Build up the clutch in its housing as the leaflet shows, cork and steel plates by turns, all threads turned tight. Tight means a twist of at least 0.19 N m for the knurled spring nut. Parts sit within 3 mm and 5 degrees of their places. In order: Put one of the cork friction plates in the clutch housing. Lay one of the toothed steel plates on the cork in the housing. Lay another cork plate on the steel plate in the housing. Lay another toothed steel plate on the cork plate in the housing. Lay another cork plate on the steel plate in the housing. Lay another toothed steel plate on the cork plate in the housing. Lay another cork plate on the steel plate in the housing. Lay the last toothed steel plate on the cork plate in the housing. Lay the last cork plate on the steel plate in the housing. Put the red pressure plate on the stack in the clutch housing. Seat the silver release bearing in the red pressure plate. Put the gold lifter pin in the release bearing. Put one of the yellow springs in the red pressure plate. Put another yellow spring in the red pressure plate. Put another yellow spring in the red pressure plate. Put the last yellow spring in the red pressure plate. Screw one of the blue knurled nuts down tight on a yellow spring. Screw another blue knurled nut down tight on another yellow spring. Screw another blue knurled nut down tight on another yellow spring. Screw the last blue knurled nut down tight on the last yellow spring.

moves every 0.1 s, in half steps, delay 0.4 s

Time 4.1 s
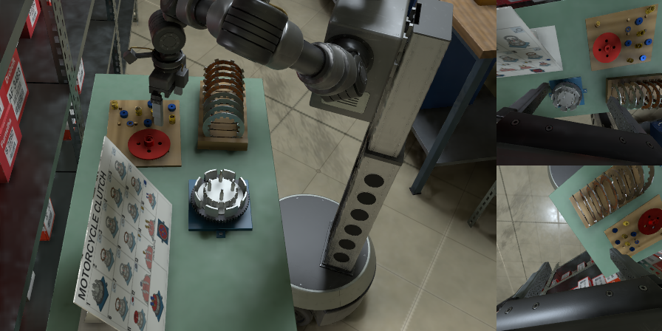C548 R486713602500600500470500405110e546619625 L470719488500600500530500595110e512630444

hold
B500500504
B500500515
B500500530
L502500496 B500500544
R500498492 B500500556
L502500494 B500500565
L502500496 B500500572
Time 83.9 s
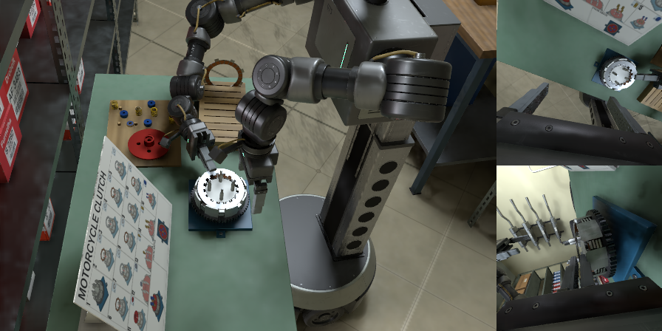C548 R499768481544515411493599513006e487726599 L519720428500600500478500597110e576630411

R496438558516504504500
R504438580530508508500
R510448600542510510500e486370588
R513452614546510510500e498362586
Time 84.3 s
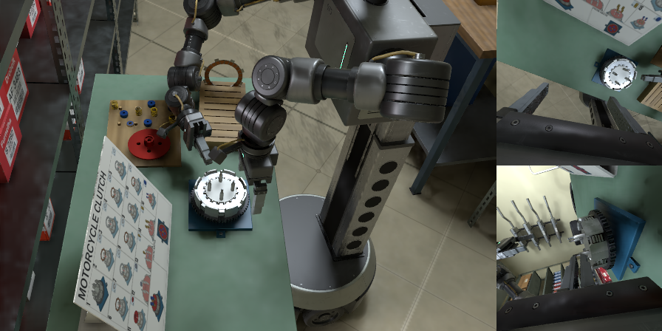C548 R496764488543516411493599515006e485721605 L519720428500600500478500597110e576630411

R513458618548510510500e510364580
R513464622550512512500e522368570
R513470626552512512500e532370560
R515476630552512512500e540378550
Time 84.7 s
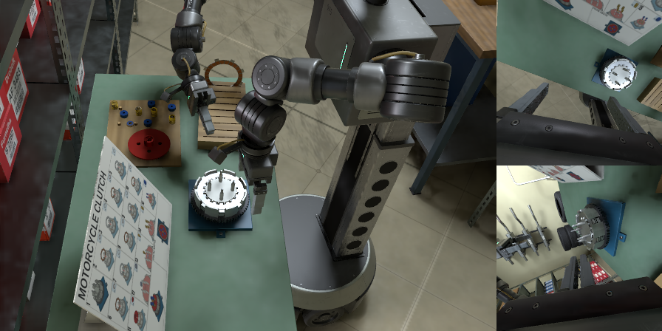C548 R497752506535539415489592537006e481701621 L519720428500600500478500597110e576631411

R513476630552512512500
R513480634554512512500
R513486636554514510500
R513494636556514510500e544412508
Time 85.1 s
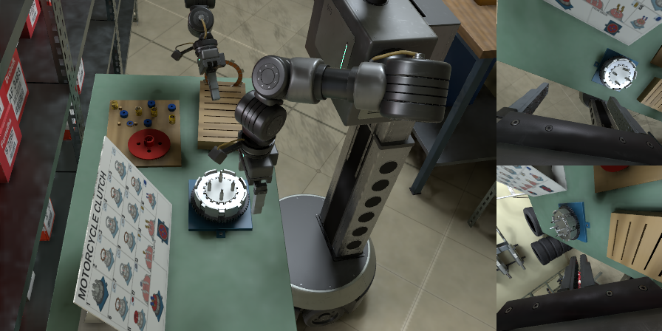C548 R499744531524568431487573567006e485674636 L519720428500600500478500597110e576631411

R511500636556514512500e540420496
R511506632554512512500e526448494
R513512622550512510500e510474494
R508528586536508506500e492498484
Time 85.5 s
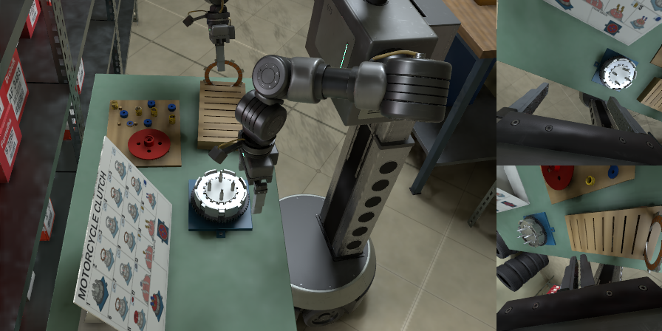C548 R502741559511590458490543590006e495654645 L519720428500600500478500597110e576631411

R502544548520504504500e480514476
R500546518510502500500e474524476
R500536504
R500520498
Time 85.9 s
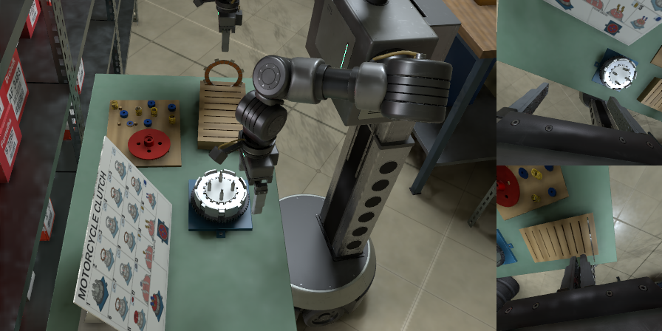C548 R504742585501600491496509599006e501643645 L519719428500600500478500597110e576630411

hold
hold
hold
hold
